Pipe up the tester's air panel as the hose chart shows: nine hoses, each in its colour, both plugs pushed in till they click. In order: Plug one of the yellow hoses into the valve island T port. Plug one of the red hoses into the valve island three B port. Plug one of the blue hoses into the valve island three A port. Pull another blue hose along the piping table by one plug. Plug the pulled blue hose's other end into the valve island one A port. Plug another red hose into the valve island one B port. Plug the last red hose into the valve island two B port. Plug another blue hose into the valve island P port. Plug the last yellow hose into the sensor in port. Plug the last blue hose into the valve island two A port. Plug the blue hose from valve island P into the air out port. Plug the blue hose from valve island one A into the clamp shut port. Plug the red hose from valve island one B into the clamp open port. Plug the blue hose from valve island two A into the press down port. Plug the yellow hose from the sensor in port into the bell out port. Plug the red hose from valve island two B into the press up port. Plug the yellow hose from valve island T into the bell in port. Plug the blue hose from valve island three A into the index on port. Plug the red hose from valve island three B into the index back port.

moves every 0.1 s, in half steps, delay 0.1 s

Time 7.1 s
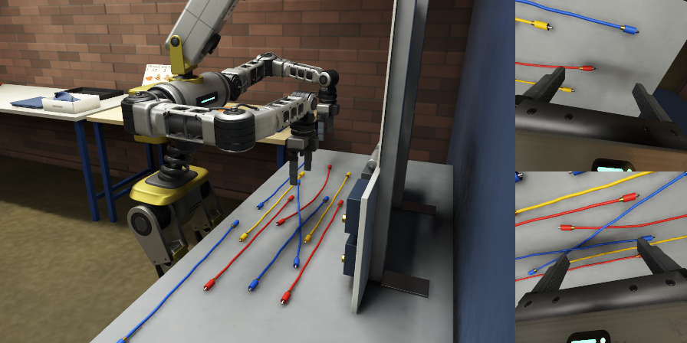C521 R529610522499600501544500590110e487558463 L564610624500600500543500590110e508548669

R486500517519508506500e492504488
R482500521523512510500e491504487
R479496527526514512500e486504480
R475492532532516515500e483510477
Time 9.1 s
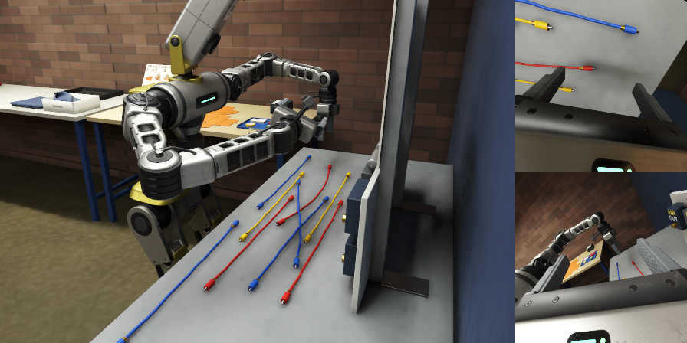C521 R535560520548487587577553465110e445572434 L564610624500600500543500590110e508548669

R546512365563552573500e429504484
R533534362565552575500e431498488
R517556358564552576500
R498574358564554579500
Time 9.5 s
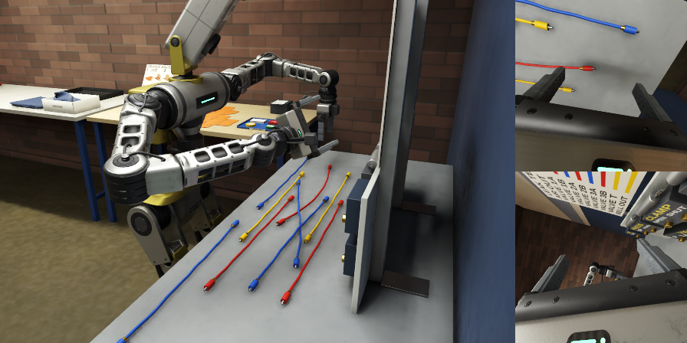C521 R543563495580487558530593478110e434572432 L564610624500600500543500590110e508548669

R479584360567556579500
R455590363567558579500
R434588369564560576500e431474504
R418580381560562571500
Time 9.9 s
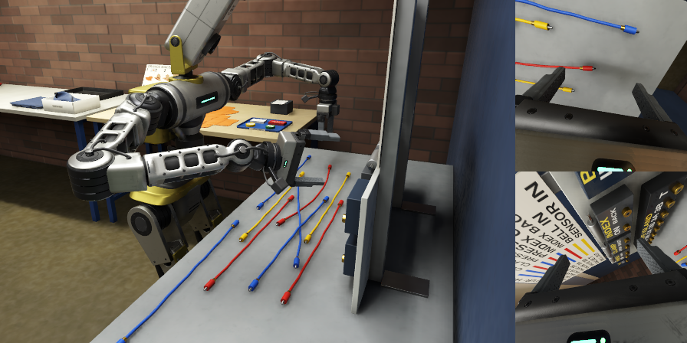C521 R539580465595521522473593526110e418568431 L564610624500600500543500590110e508548669

R405568396556564564500
R396550410551564557500
R392534423546564551500
R392522435542562547500
